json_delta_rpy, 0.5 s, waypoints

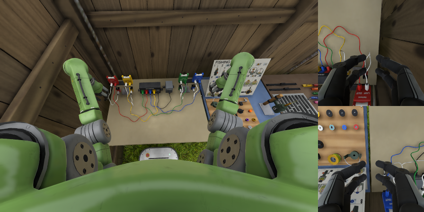R 481 -396 208, 0 2 -100, 0 100 2, 22, tips 19 -19 146, 18 19 147, -18 19 147, -18 -19 147. L 474 352 211, 2 1 -100, 0 100 1, 22, tips 18 19 147, 18 -19 147, -18 -19 147, -18 19 147. Base. Camera 96 -3 812, 45 -2 -90, -4 -100 0

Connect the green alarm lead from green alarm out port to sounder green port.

{"right": {"position": {"x": 1.2, "y": -0.3, "z": -0.8}, "thumb": {"thumb_x": 0.0, "thumb_y": -0.1, "thumb_z": 0.0}, "index": {"index_x": 0.0, "index_y": -0.1, "index_z": -0.1}, "middle": {"middle_x": 0.0, "middle_y": -0.5, "middle_z": 0.0}, "ring": {"ring_x": 0.0, "ring_y": -0.1, "ring_z": 0.3}}, "left": {"position": {"x": 1.8, "y": 0.4, "z": -1.0}, "grip": 0.18, "thumb": {"thumb_x": 0.0, "thumb_y": -0.4, "thumb_z": 0.2}, "index": {"index_x": 0.0, "index_y": -0.1, "index_z": 0.0}, "middle": {"middle_x": 0.0, "middle_y": -0.4, "middle_z": -0.2}, "ring": {"ring_x": 0.0, "ring_y": 0.7, "ring_z": 0.0}}, "base": {"forward": -0.3, "left": 0.1, "turn_left": 0.0}}
